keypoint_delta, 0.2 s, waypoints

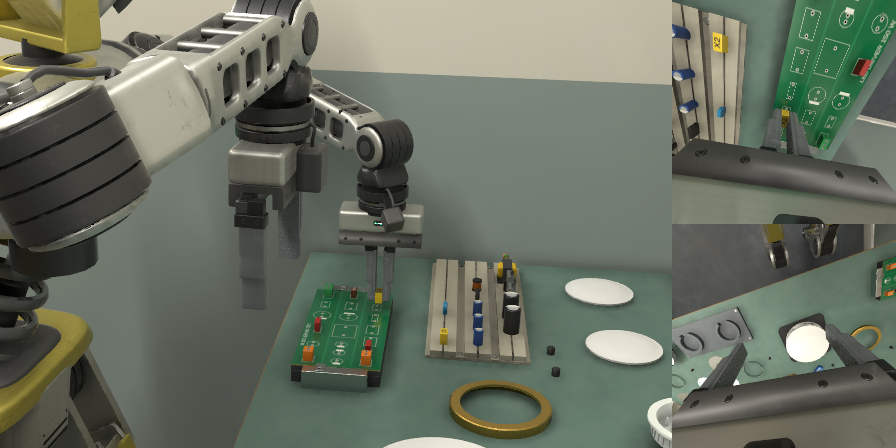R -49 341 850, 0 100 0, 20 0 98, 110. L 71 560 1320, 0 100 0, -99 0 11, 9. Base. Camera 1411, 1 33 94, 100 -2 0

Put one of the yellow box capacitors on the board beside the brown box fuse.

R500500500 L499503501508500500490500502 B500500500
